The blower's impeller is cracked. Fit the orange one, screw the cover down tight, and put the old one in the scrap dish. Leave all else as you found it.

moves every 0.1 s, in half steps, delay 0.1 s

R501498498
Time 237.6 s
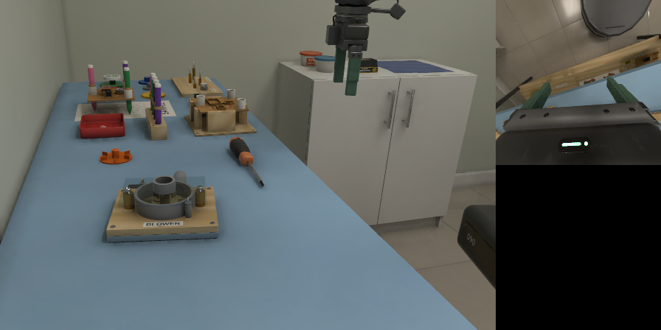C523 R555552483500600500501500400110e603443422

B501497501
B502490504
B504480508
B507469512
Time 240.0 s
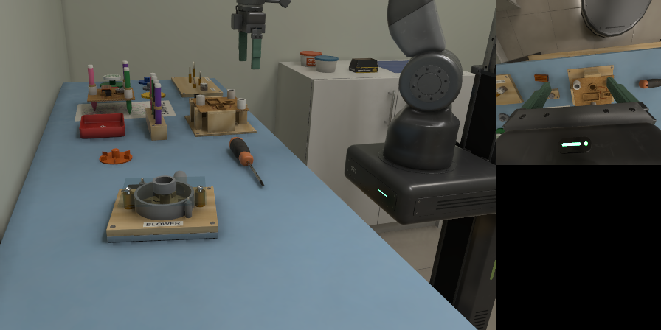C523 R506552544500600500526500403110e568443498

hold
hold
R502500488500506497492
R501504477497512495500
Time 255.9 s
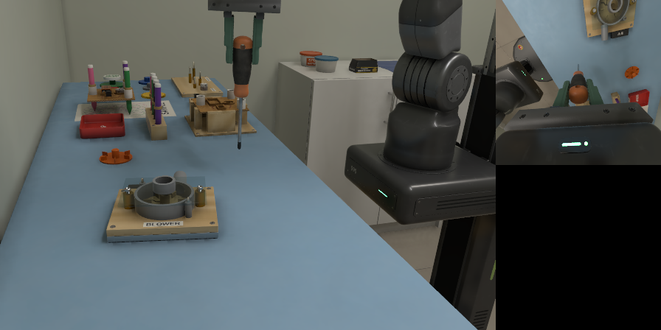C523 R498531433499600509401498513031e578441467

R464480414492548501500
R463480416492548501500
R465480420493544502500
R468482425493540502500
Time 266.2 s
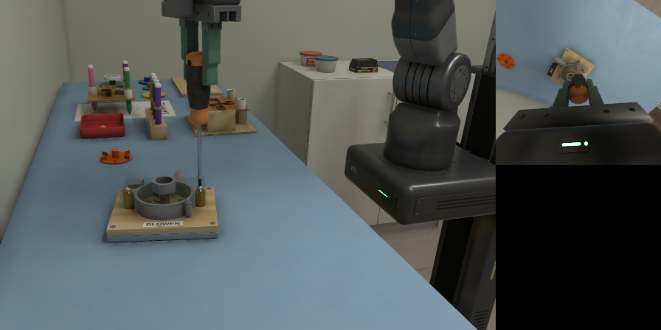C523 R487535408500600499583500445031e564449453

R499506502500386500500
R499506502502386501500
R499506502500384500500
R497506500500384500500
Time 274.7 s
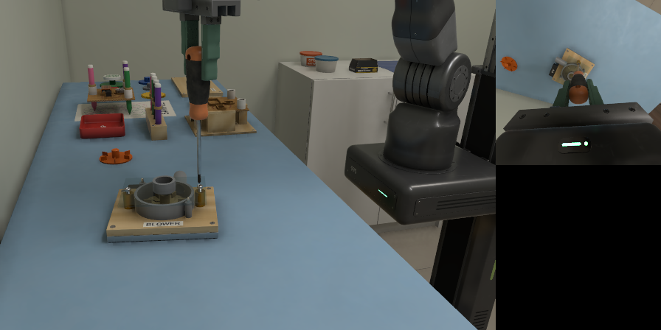C523 R487533408499600500539500408031e564448453

R503498500500614500500
R501498498500612500500
R501498498499612502500
R500498500499612502500
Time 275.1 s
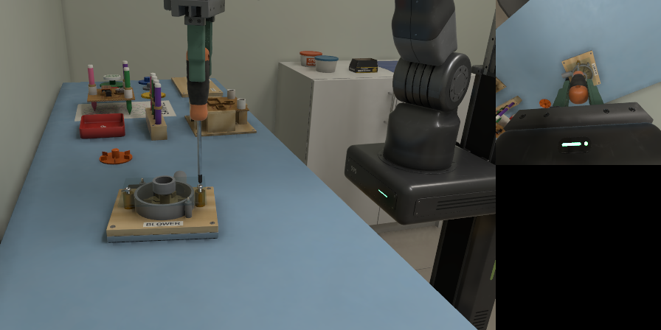C523 R487533407499600500456500410031e564449452

R500496500500612500500
R500498500500606500500
R500508500500566500500
R503516503500514500500
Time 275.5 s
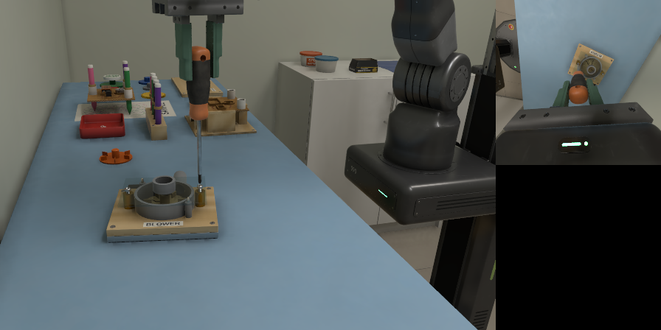C523 R487534407500600501413500451031e564449451

R503512503499456502500
R505506504500410500500
R502506504500390500500
R502506504500386500500
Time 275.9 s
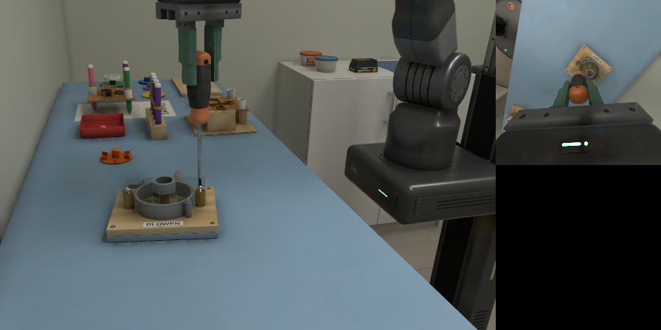C523 R487534407499600500451500413031e564449452

R502506504500386500500
R502506504500386500500
R501506506500384500500
R499506504500384500500
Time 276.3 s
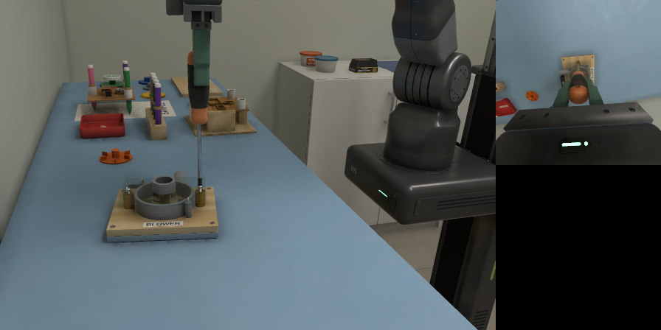C523 R487534408499600500534500406031e564448452

R499506504500386500500
R499506504500386500500
R499506504500386500500
R499506502500384500500
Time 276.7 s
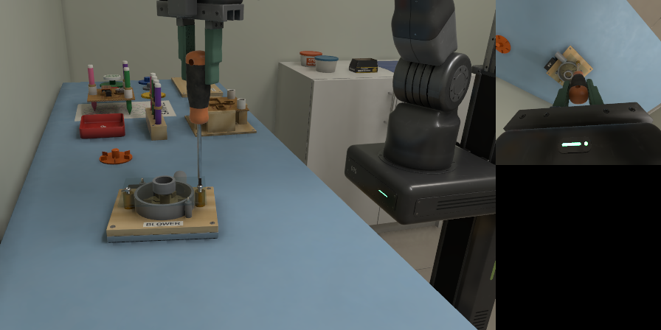C523 R487534408500600499593500463031e564449453

R499506502500384500500
R499506502500386500500
R497506500500386500500
R498506499500384500500
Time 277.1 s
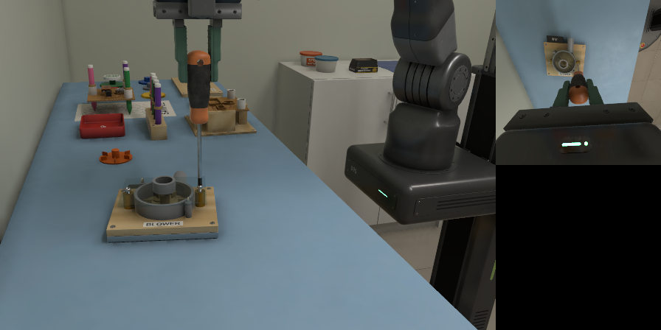C523 R486534408501600500583499556031e563449452

R498506499500384500500
R501506498499386502500
R501506498499386502500
R501506498500384500500
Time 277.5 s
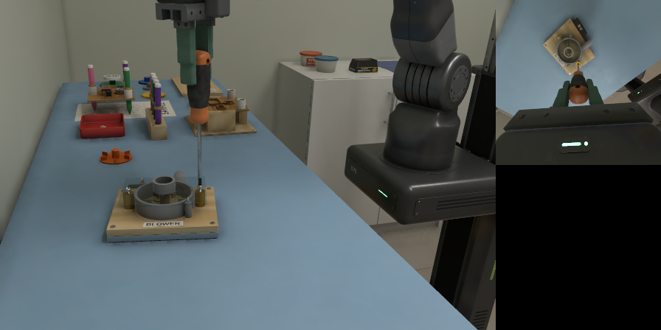C523 R486534408501600500523500597031e562449452

R501506498500384500500
R503506497500394500500
R503506500500434500500
R502506501500474500500
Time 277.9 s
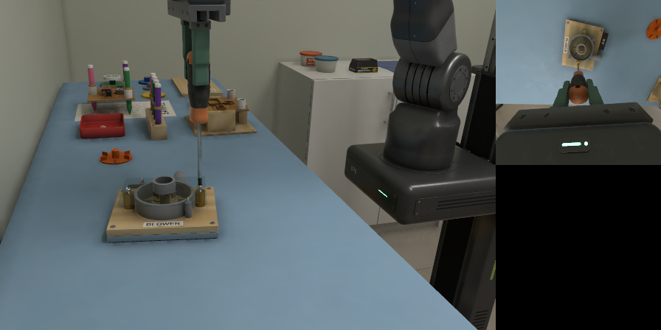C523 R486534407501600501455500589031e562450451

hold
R502506501
R502504501
R502496501
R502488501500508500500
R502486504500546500500
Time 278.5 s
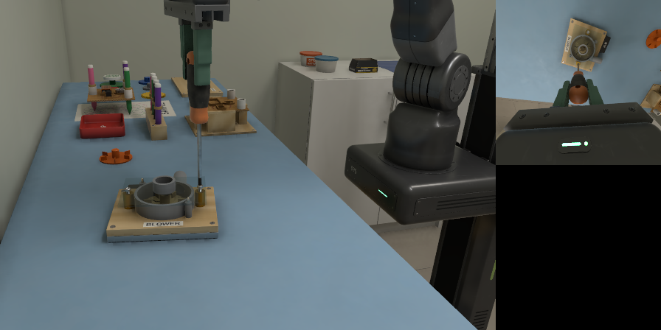C523 R486534407501600501453500588031e563450451

R502492504500588500500
R502498504500608500500
R502498504500612500500
R503498505500614500500
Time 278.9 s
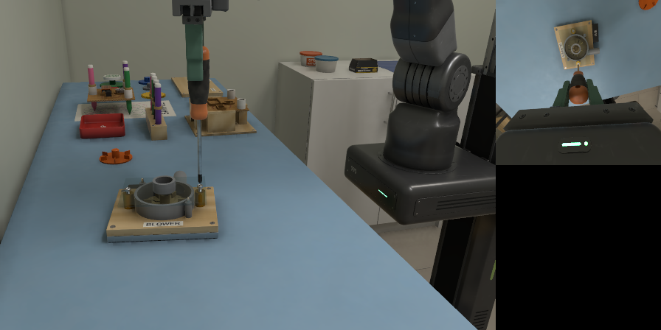C523 R486533408501600500527500596031e563449452

R503498505500614500500
R503498505500612500500
R505498504500612500500
R506498502500612500500
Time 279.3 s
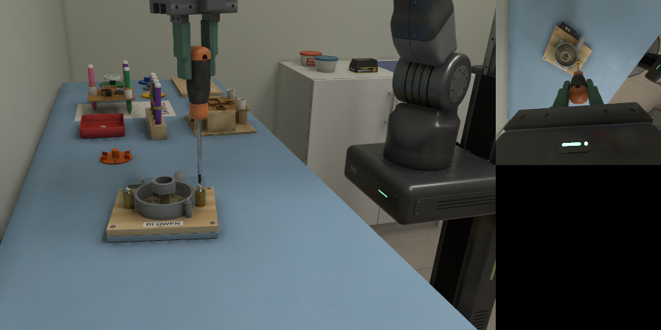C523 R486533408501600499586500552031e563449453

R506498502500612500500
R504498501500612500500
R504498501500614500500
R504498501500614500500
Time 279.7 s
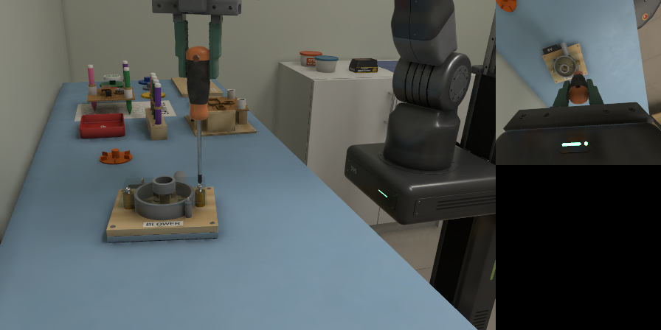C523 R487533408500600499595500469031e564448453

R504496501500612500500
R504496498500612500500
R504498498500612500500
R503500500500612500500
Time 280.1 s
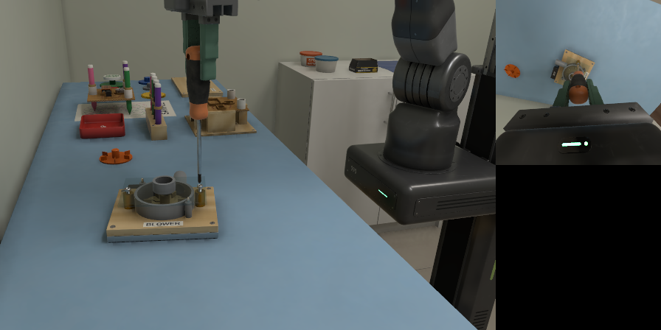C523 R487533407500600500529500404031e564448453

R503498500500614500500
R501498498499614502500
R498498499499612502500
R500498500500612500500
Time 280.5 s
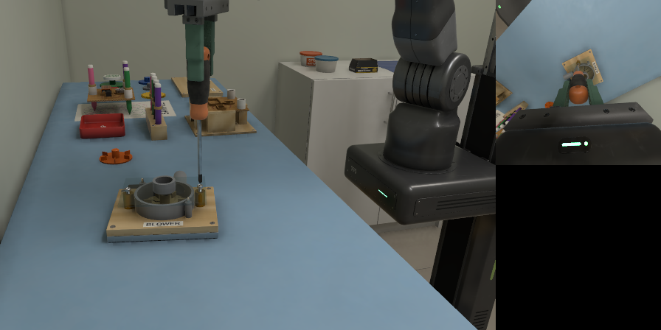C523 R487533407499600500446500416031e564449452

R500498500500604500500
R502508501500566500500
R502516501500516500500
R503510503500456500500
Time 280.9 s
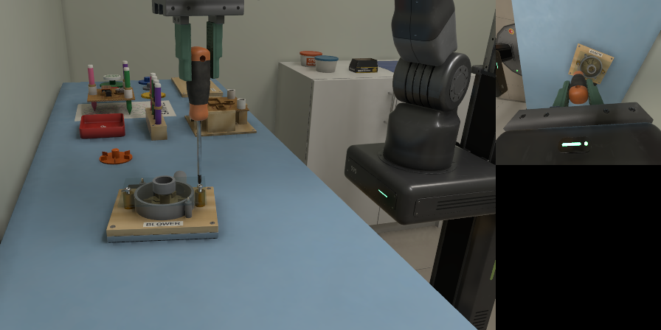C523 R487534407500600501413500451031e563449451

R503506503500410500500
R503506505500390500500
R503506505500386500500
R502506504500384500500
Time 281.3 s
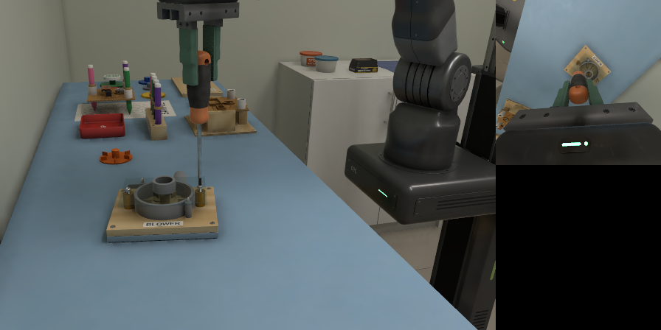C523 R487534407499600500460500408031e564449452

R501506506500384500500
R499506504500386500500
R499506504500386500500
R499506504500384500500
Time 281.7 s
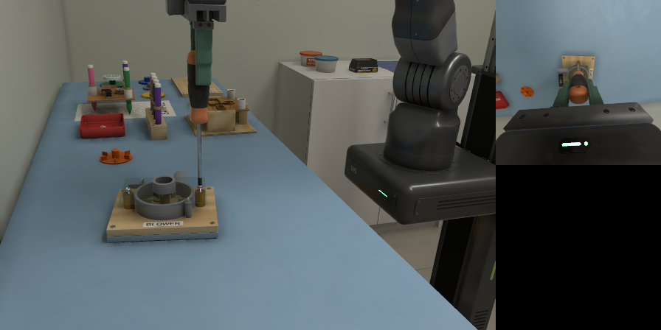C523 R487534408499600500543500410031e564449452

R499506504500384500500
R500506503500386500500
R499506502500386500500
R499506502500384500500
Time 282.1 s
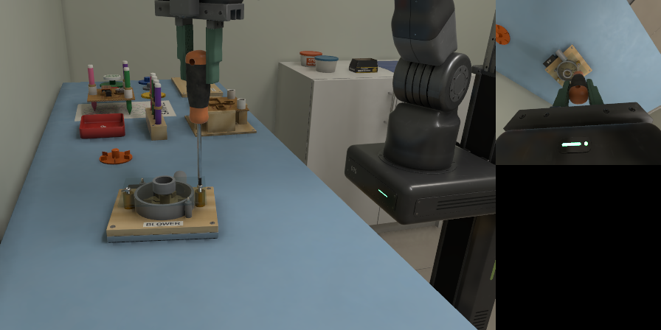C523 R487534408500600499596500473031e564449453

R499506502500384500500
R499506502500386500500
R498506499500386500500
R498506499500384500500
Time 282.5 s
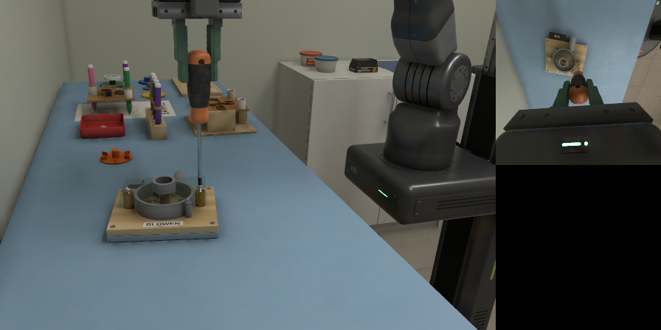C523 R486534408501600499583500555031e563449452

R501506498500384500500
R501506498500384500500
R501506498500384500500
R501506498500386500500
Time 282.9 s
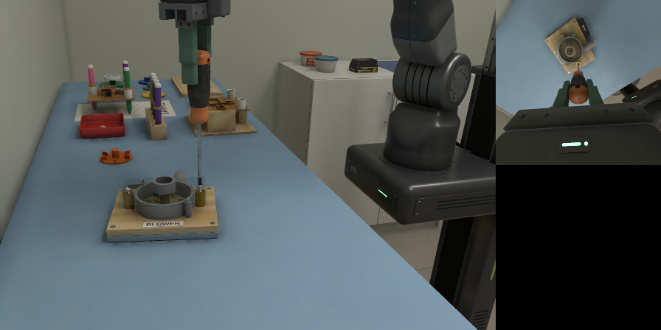C523 R486534407501600500501500600031e562450451

R501506498500394500500
R503506500500432500500
R502506501500474500500
hold
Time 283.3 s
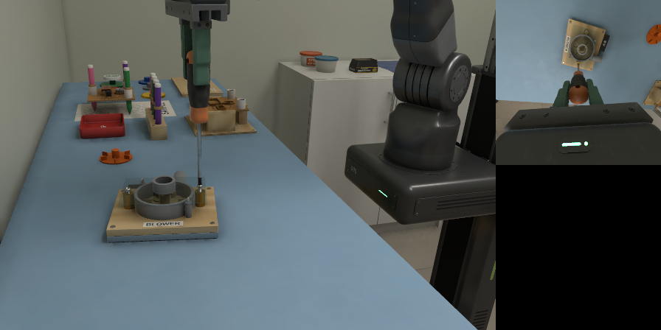C523 R486534407501600501453500588031e562450451

hold
R502496501
R502488501500506500500
R502486504500542500500
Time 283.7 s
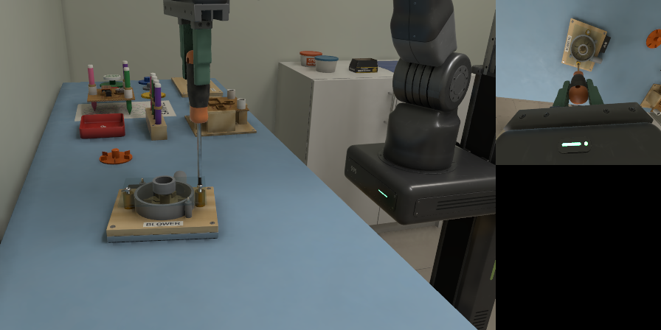C523 R486533407501600501458500591031e562450451

R502492504500582500500
R502498504500600500500
R502498504500602500500
R503498505500602500500
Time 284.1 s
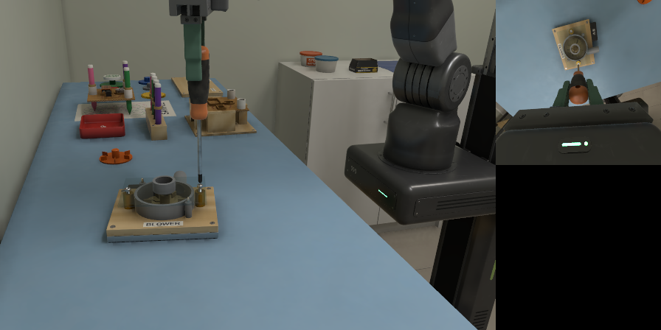C523 R486533408501600500531500595031e563449452

R503498505502604501500
R503498505502604501500
R505498504500602500500
R505498504500602500500
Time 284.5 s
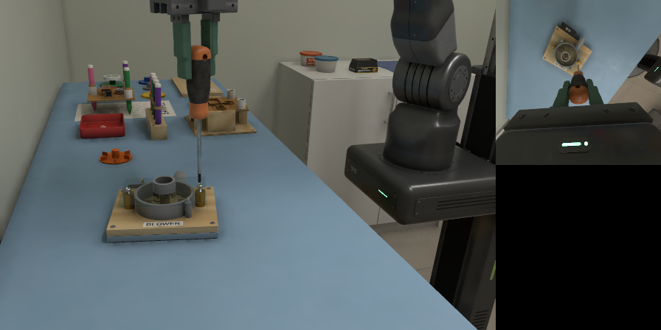C523 R486533408501600500584500554031e563449452

R506498502500604500500
R506498502500604500500
R504498501500604500500
R504498501499602502500
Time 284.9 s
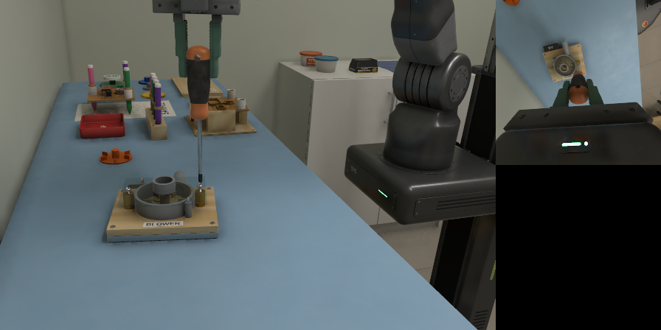C523 R487533408500600500598500478031e564449453

R504498501499602502500
R504496501500604500500
R503500500500596500500
R503508500500560500500
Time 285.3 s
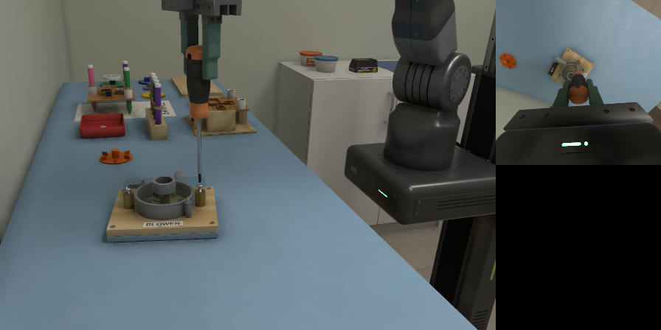C523 R487533408499600500551500414031e564448453

R502514501498514499500
R500510503498460499500
R502506504500416500500
R500506503500398500500
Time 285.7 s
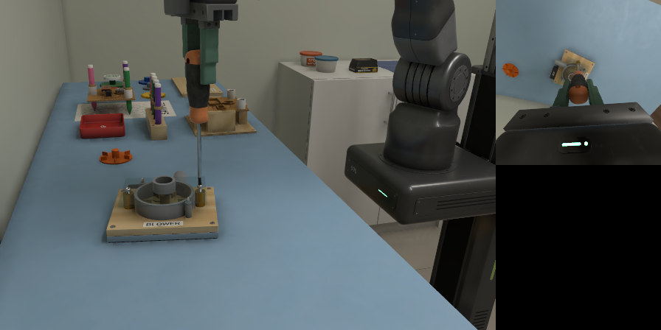C523 R487534408500600499579500439031e564448453

R500506503500394500500
R499506502500394500500
R499506502500394500500
R499506502500394500500
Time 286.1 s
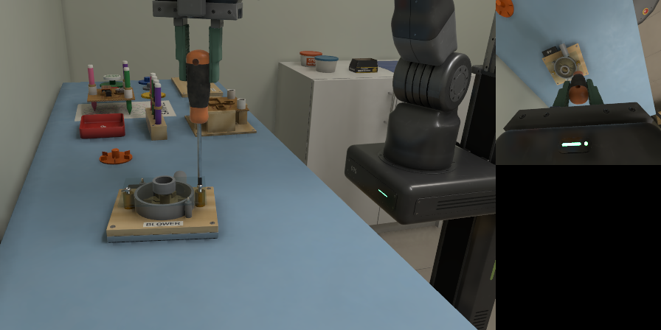C523 R486534408500600499600500503031e563449452

R499506502500394500500
R499506502500394500500
R498506499500394500500
R498506499500394500500
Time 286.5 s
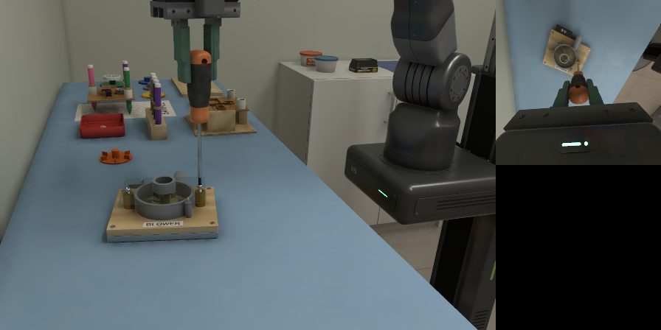C523 R486534408501600499568500573031e563449452

R500506500500400500500
R500506500500438500500
R502506501500478500500
hold
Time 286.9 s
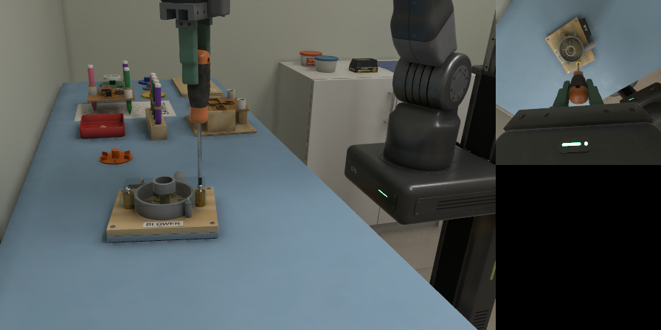C523 R486534408501600500528500596031e562449452

hold
R502496501
R502486501500506500500
R500480503500546500500
R499480504500588500500
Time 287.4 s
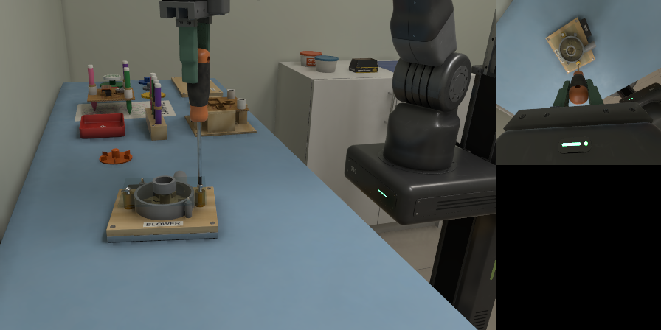C523 R485532408501600500541500591031e563449452

R495484503500608500500
R493486502500612500500
R489490501500614500500
R486490501500614500500
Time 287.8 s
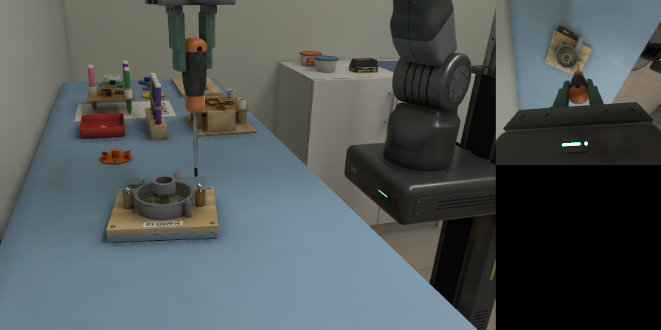C523 R484530408501600499592500540031e562449452

R483492499500614500500
R481492498500614500500
R478494498500614500500
R476496498500614500500
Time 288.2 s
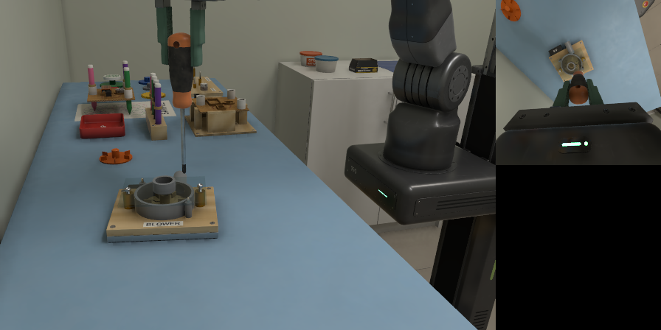C523 R479528407500600499585500447031e559451451

R474498497500614500500
R474498494500614500500
R474498494500614500500
R473500496499616502500
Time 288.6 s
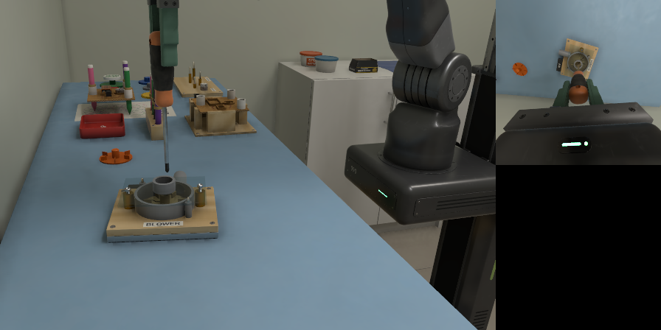C523 R473528406500600500514500401031e554454448

R473502496499616502500
R473502496500614500500
R473502496500614500500
R474504497499614502500
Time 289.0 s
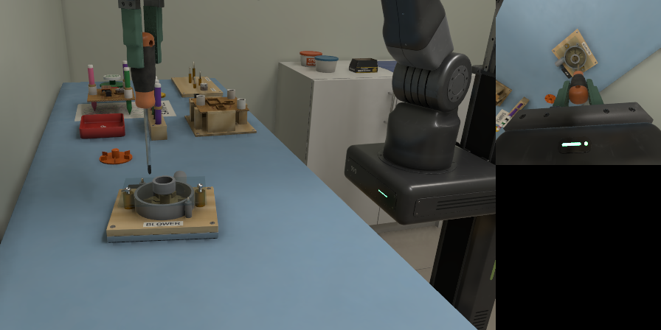C523 R466529404500600501433500426031e549458445

R476506498499614502500
R477506499500612500500
R482508500500612500500
R486508501499612502500
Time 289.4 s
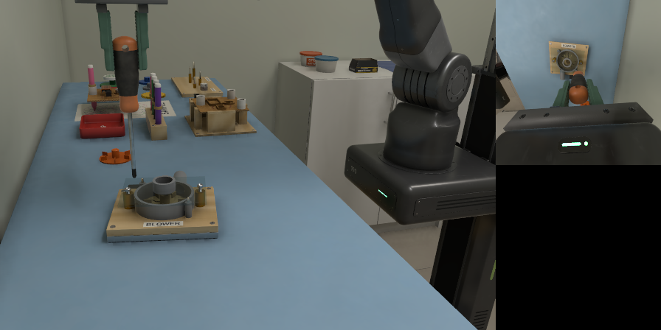C523 R461531404500600501400500491031e544462443

R490510502499612502500
R493512502500606500500
R497508503500566500500
R500502503500522500500
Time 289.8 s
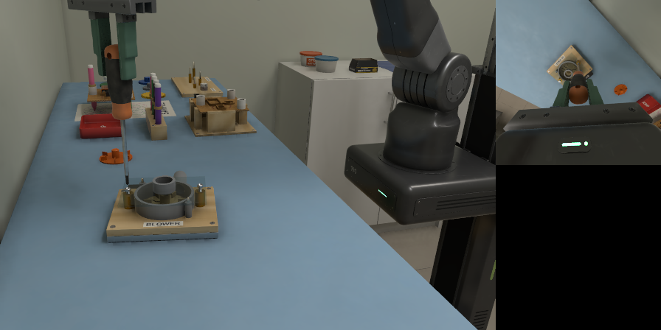C523 R459533404500600501424500565031e542464443

hold
R502498501500500500500
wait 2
R503498503
R503500503
R503508503
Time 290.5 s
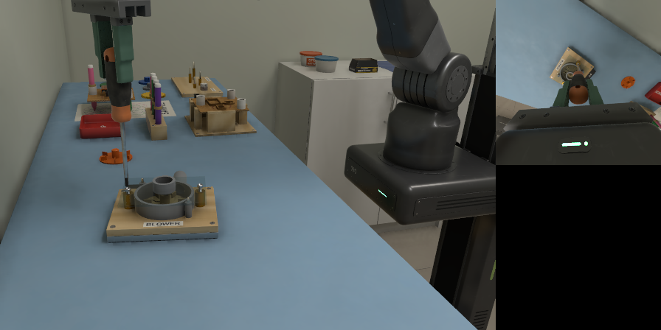C523 R459534404500600501426500568031e542464443

R502516501500494500500
R502512501500464500500
R503510500500432500500
R503510500500416500500
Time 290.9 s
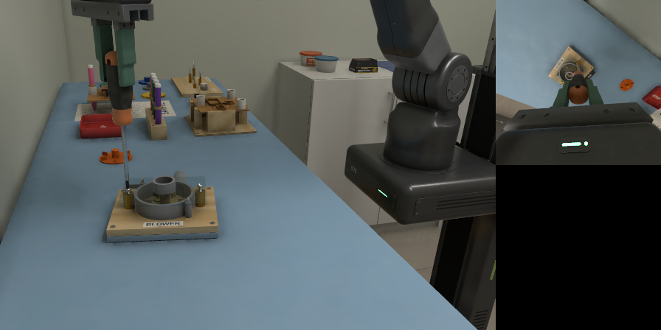C523 R459535404500600501415500553031e542464442

R503510500500412500500
R504510501500412500500
R504510501500412500500
R504508501500412500500
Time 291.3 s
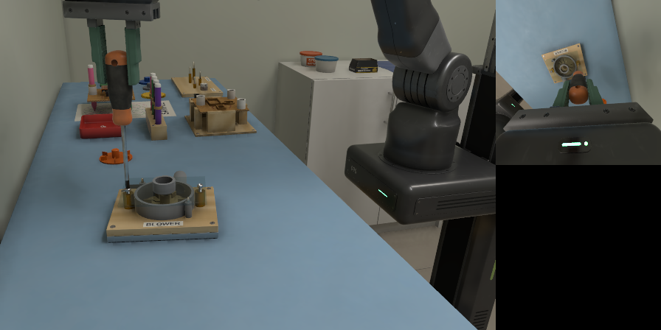C523 R460535404499600501400499490031e543463443

R503508503500410500500
R503508503500402500500
R503506503500396500500
R503506503500392500500
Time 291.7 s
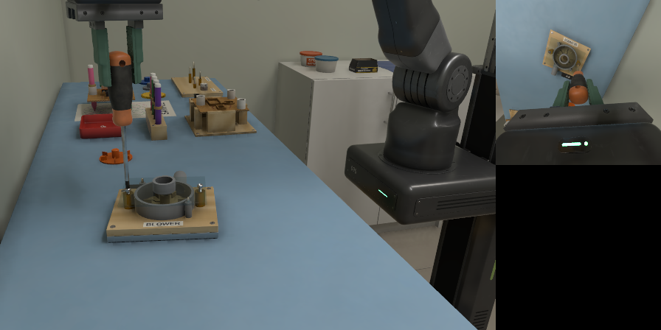C523 R460535404499600501431500428031e544463443

R502506504500390500500
R502504504500390500500
R502504504500390500500
R501504506500390500500
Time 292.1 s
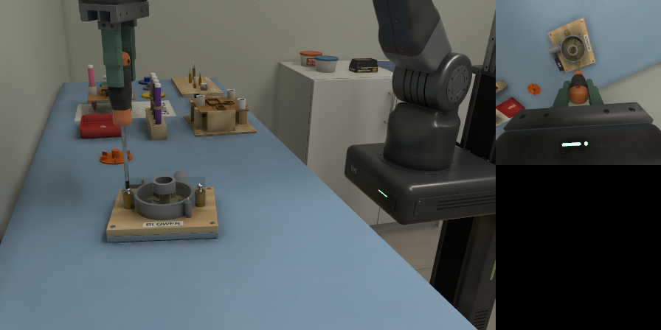C523 R461535404499600500506500400031e544462444

R501504506500390500500
R499504504500390500500
R500504503500390500500
R500504503500390500500
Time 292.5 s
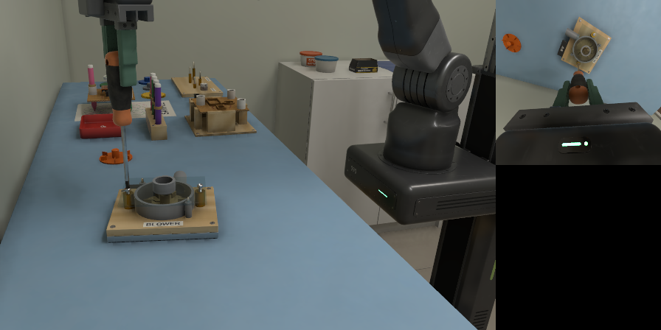C523 R460535405499600499584500445031e544462444

R500504503500390500500
R499504502500390500500
R499504502500390500500
R498504499500390500500
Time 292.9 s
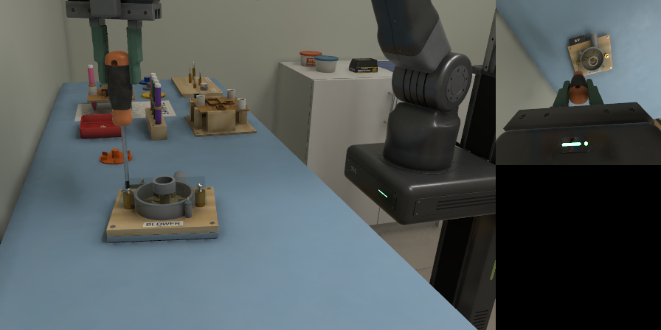C523 R459535405500600499597500524031e543463444

R498504499500392500500
R498504499500390500500
R501504498500390500500
R501504498500390500500
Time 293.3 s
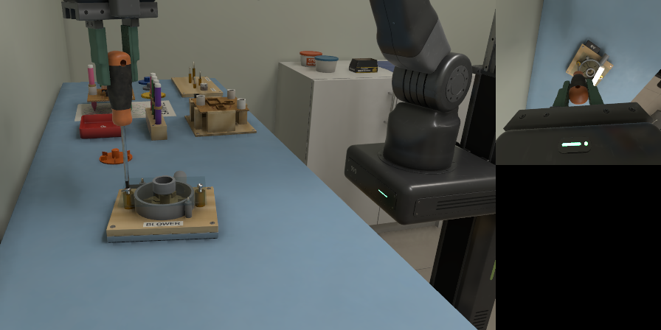C523 R459535405501600500548500588031e542464443

R501504498500390500500
R501504498500390500500
R501504498500398500500
R503504500500436500500
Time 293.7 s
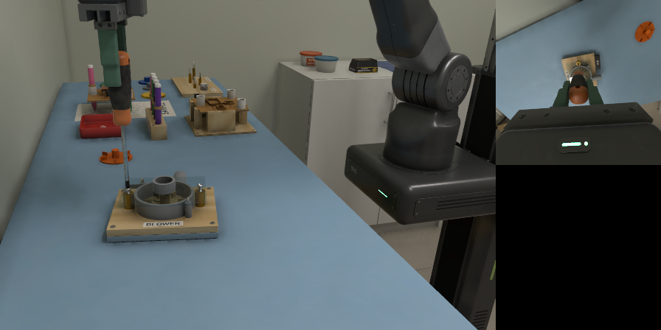C523 R459535404501600500470500596031e542464443

R503504500500476500500
hold
hold
R502496501
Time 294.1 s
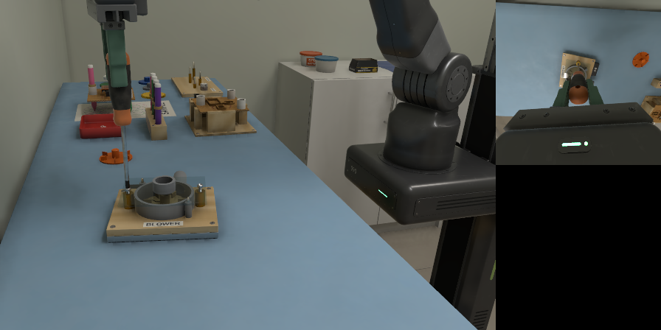C523 R459535404501600501461500592031e542464442

R502488501500508500500
R502486504500548500500
R502492507500590500500
R501496506500608500500
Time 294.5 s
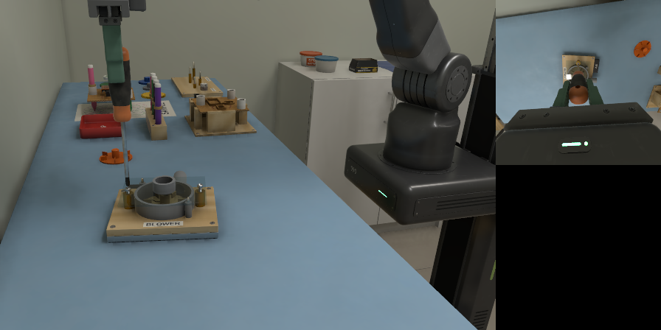C523 R459533404501600500495500600031e542464443

R502498504500612500500
R505498504500612500500
R505498504500612500500
R505496504500612500500
